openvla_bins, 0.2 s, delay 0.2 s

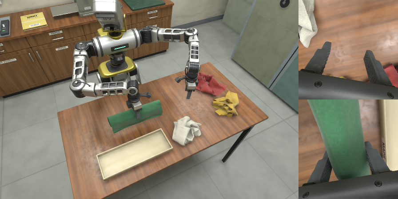R -80 83 1134, 3 71 71, 42 63 -65, 54. L 244 -40 1196, -1 65 76, 1 -76 65, 60. Base. Camera 1845, 1 -65 -76

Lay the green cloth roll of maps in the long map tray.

128 128 128 128 128 128 112 128 128 128 128 128 128 138 132 128 128
